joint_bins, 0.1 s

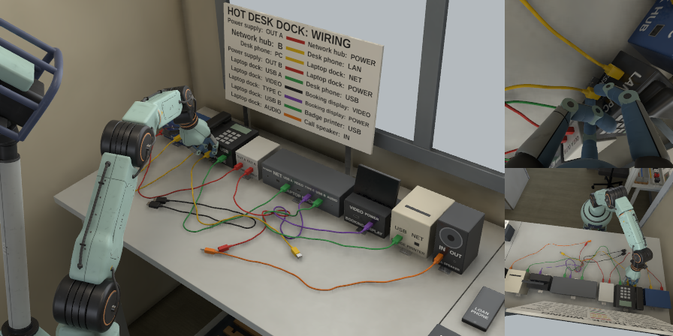R joints -27 29 67 -17 54 33, 628 254 45, 34 1 -94, 94 0 34, 25, tips 0 29 102, 13 10 147, -12 10 148. Torso joints 41. Base. Camera -506 -1006 1179, 59 56 -58, 65 -76 -7

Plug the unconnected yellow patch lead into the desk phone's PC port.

128 128 128 128 128 128 16 128 128 128 138 125 133 117 124 132 128 128 128 128
